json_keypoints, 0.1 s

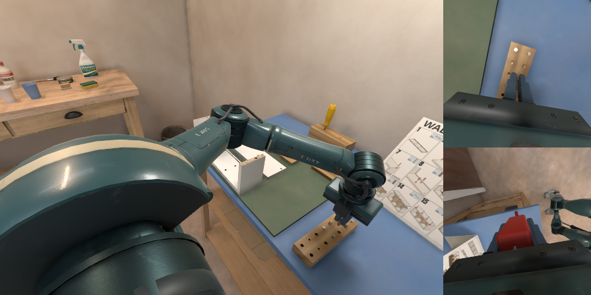R 462 -300 1013, 0 1 -100, -100 0 0, 42. L 534 179 876, 21 2 -98, 6 -100 0, 6. Base. Head 58 36. Camera 76 74 1358, 43 69 -58, 84 -54 0
{"right": {"points": [462.0, -300.8, 1132.5, 493.4, -299.6, 1012.6, 431.5, -299.6, 1012.4]}, "left": {"points": [508.8, 176.7, 993.6, 534.9, 165.7, 876.3, 533.2, 191.9, 876.4]}, "base": [0.0, 0.0, 0.000], "head": [1.006, 0.623]}

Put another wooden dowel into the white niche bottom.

{"right": {"points": [461.9, -300.5, 1133.7, 488.4, -299.2, 1013.8, 436.5, -299.2, 1013.6]}, "left": {"points": [531.5, 219.9, 1012.6, 558.3, 216.3, 895.3, 553.7, 235.8, 895.4]}}
